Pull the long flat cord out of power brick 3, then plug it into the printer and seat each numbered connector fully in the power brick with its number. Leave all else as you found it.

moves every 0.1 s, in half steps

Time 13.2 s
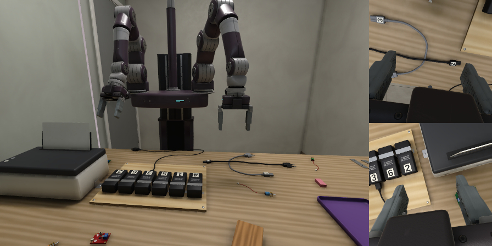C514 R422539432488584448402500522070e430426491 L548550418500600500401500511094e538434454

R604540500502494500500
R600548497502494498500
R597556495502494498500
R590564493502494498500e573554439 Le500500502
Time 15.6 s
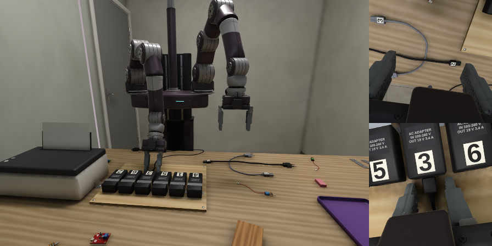C514 R465593414494587451401500512040e464474452 L548550418500600500401500511094e538434454

hold
hold
R498498502500500500460
R498498502
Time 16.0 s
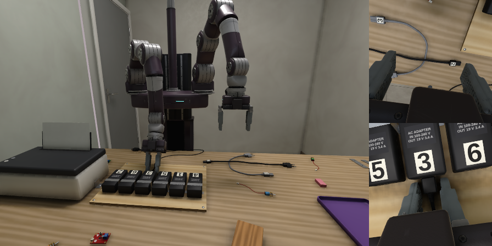C514 R465593414494587451401500512019e464475452 L548550418500600500401500511094e538434454

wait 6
R497496503
hold
hold
R497496513
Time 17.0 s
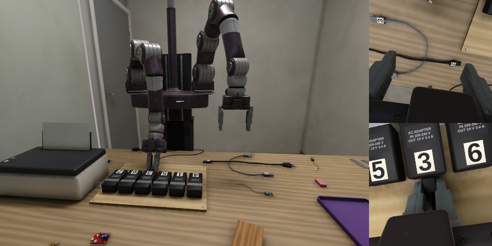C514 R465593414494587451401500512018e464475452 L548550418500600501401500511094e538434454

R499496523
R499496533
R501496543
R502496547
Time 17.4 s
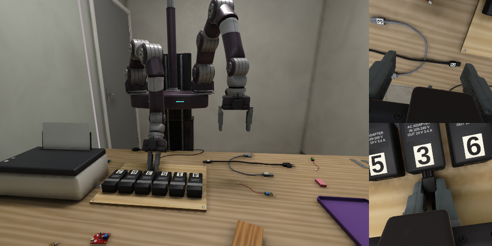C514 R466593417494586450401500512018e466474453 L548550417500600501401500511094e538434455

R500498537
R500502527
R502500520
R501500512
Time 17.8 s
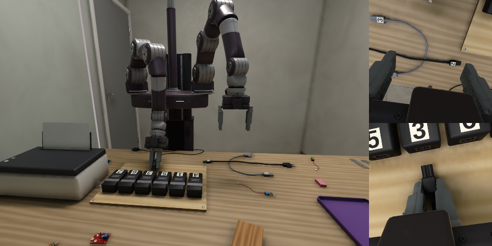C514 R466593424494587451401500512018e468474456 L548550418500600500401500511094e538434454

hold
hold
hold
R479492527498502500500
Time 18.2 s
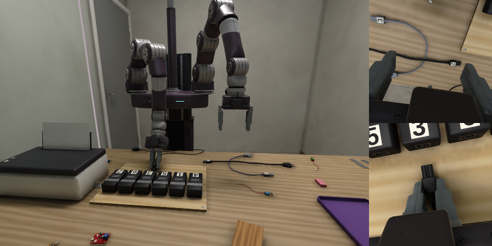C514 R466593424494587451401500512018e468474456 L548550418500600500401500511094e538434454

R455488549
R439488550
R427492542498500500500
R421494532
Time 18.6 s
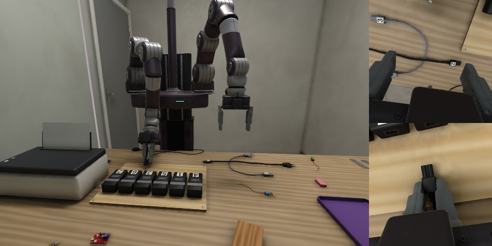C514 R454591434494586450401500512018e462473457 L548550418500600500401500511094e538434454

R417496524
R414496521
R414496521
R415496523
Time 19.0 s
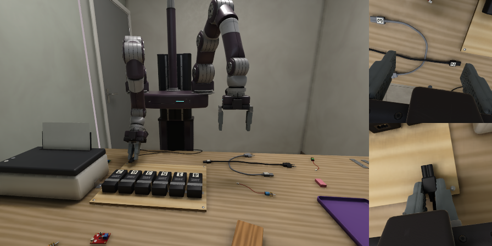C514 R437590439494586450401500512018e443474452 L548550418500600500401500511094e538434454

R415496523
R413496523
R416498520
R428498508
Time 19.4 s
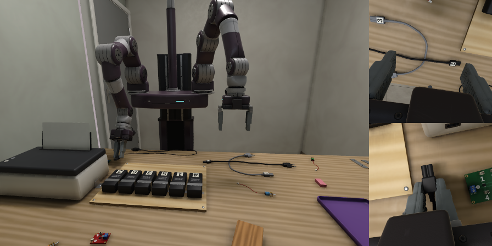C514 R419590444494586449401501512018e417474454 L548550418500600500401500511094e538434454

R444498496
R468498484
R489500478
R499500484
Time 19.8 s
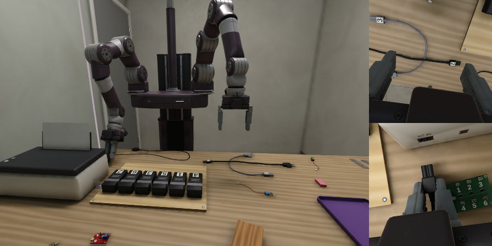C514 R411590442494586449401500512018e408473456 L548550418500600500401500511094e538434454

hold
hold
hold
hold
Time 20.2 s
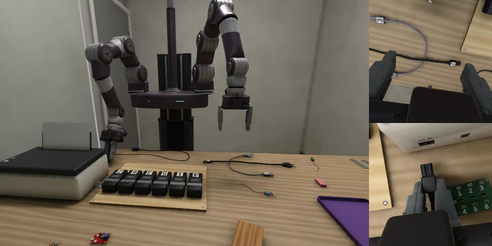C514 R411590441494586449401500513018e408473456 L548550418500600500401500511094e538434454

hold
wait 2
R498502490
R494504481
R491506477502500500500
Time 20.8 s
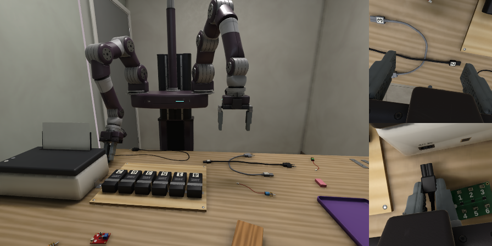C514 R410591439494586449401500513018e408473455 L548550418500600500401500511094e538434454

R491504477
R495502487
hold
R500498502
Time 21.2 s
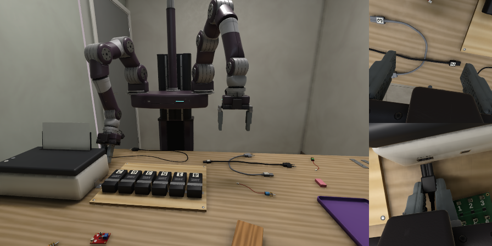C514 R409592435494587450401500513018e408473455 L548550418500600500401500511094e538434454

hold
hold
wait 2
R499498496
R499498488
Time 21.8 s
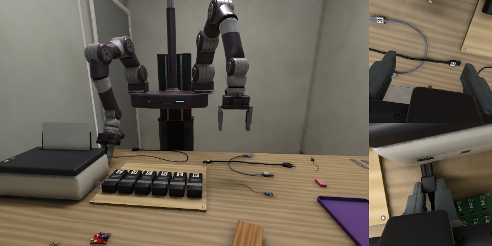C514 R409591435494586450401500513018e408473454 L548550418500600500401500511094e538434454

R499498486
R499498488
hold
R499498496
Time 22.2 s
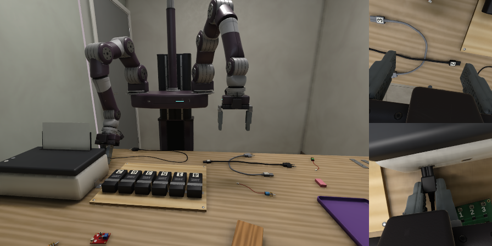C514 R408591433494587450401500513018e409473454 L548550418500600500401500511094e538434454

hold
hold
R500500490
R498500482498498500500
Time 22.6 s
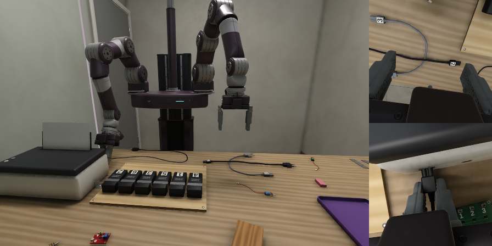C514 R408591432494587450401500513018e409473454 L548550418500600500401500511094e538434454

R497500476
R497500476498498500500
R497500476498500500500
R500498480500502500500
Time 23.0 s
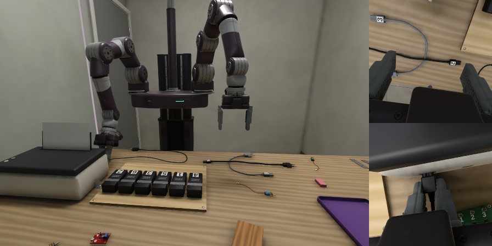C514 R408591431494587451401500513018e410473453 L548549418500600500401500511094e538434454

hold
R498500482496498501500
R498500492
R500500500
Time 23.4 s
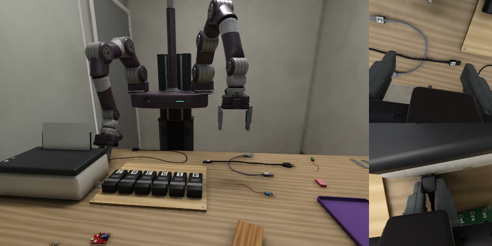C514 R408591430494587451401500513018e410473453 L548550418500600500401500511094e538434454

R500500502
hold
hold
R501498496
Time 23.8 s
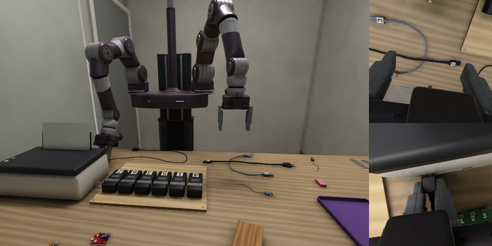C514 R408591430494587450401500513018e410473453 L548550418500600500401500511094e538434454

R499498488
R499498486500498500500
R498498482500498500500
R498500482496500501500
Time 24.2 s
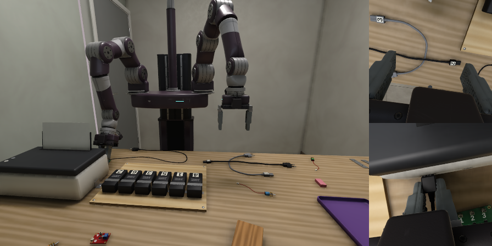C514 R408591430494588452401500513018e410472453 L548549418500600500401500511094e538434454

R498500482492502502500
hold
R499498486500498500500
hold
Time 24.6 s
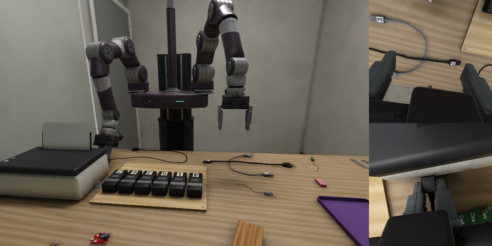C514 R408591430493587451401500513018e410473453 L548549418500600500401500511094e538434454

hold
R498500492
R500500500
R501500504
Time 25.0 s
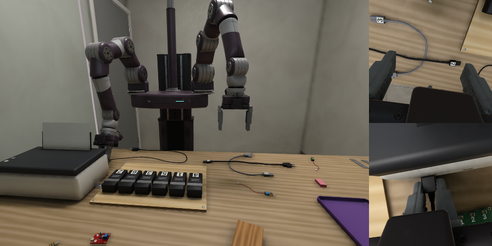C514 R408591430493587451401500513018e410473453 L548550418500600500401500511094e538434454

R501498506
R502498508
hold
hold
R502498508500500500518
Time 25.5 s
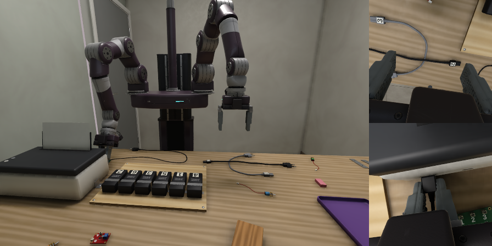C514 R408591430493586450401500513018e410473453 L548550418500600501401500511094e538434454

hold
hold
R500500500
R499486506500500500504
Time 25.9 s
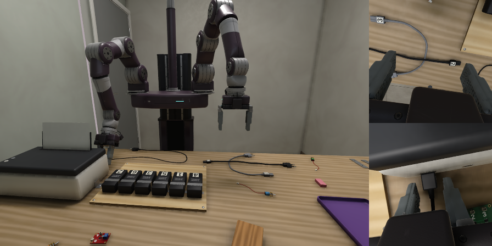C514 R408591430493587450401500513036e410473453 L548550418500600500401500511094e538434454

R503460522
R504438538500500500510
R504426554
R496432558503512493500
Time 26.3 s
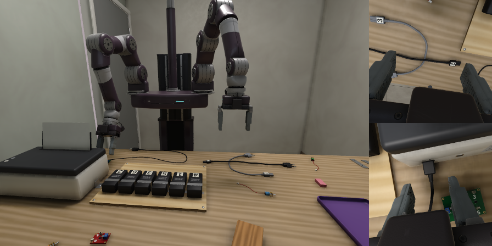C514 R409580438493587450401500513050e410461459 L548550418500600501401500511094e538434454

R482446551507530484500
R471468535510542479505 L509508502499508496466
R463490520511548477500 L524522505500522492500
R457502511511550477500 L533532509499532488500
